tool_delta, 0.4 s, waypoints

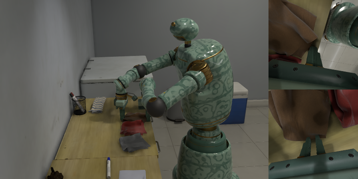R -89 718 1579, 0 100 1, -20 0 -98, 16. L 62 719 1544, 1 100 1, 100 -1 3, 0. Base. Camera 1482, -1 33 94, 100 3 0

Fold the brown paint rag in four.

R500500498500500500501 L498499498500500499505 B500500500
